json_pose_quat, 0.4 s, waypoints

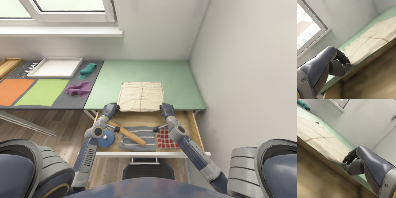R 454 -95 810, 54 10 -84, 83 14 55, 0, tips 15 44 122, 22 56 126, 4 57 125, -12 52 121, -28 55 109. L 454 219 811, 53 -10 -84, -83 15 -54, 0, tips 16 -44 121, 21 -57 125, 4 -56 124, -12 -57 121, -28 -55 109. Base. Head 0 54. Camera 104 0 1426, 58 0 -81, 0 -100 0
{"right": {"position": [0.454, -0.095, 0.810], "rotation": [0.182, 0.617, 0.733, 0.219], "gripper": 0.000, "thumb": [0.015, 0.044, 0.122], "index": [0.022, 0.056, 0.126], "middle": [0.004, 0.057, 0.125], "ring": [-0.012, 0.052, 0.121], "little": [-0.028, 0.055, 0.109]}, "left": {"position": [0.454, 0.219, 0.811], "rotation": [0.179, -0.615, 0.736, -0.219], "gripper": 0.000, "thumb": [0.016, -0.044, 0.121], "index": [0.021, -0.057, 0.125], "middle": [0.004, -0.056, 0.124], "ring": [-0.012, -0.057, 0.121], "little": [-0.028, -0.055, 0.109]}, "base": [0.000, 0.000, 0.000], "head": [0.000, 0.948]}

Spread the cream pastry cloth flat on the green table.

{"right": {"position": [0.448, -0.095, 0.807], "gripper": 0.020, "thumb": [0.015, 0.028, 0.124], "index": [0.021, 0.065, 0.125], "middle": [0.004, 0.065, 0.125], "ring": [-0.013, 0.066, 0.121], "little": [-0.028, 0.067, 0.109]}, "left": {"position": [0.449, 0.221, 0.808], "gripper": 0.022, "thumb": [0.015, -0.028, 0.124], "index": [0.021, -0.066, 0.125], "middle": [0.004, -0.065, 0.125], "ring": [-0.013, -0.066, 0.122], "little": [-0.027, -0.068, 0.110]}}
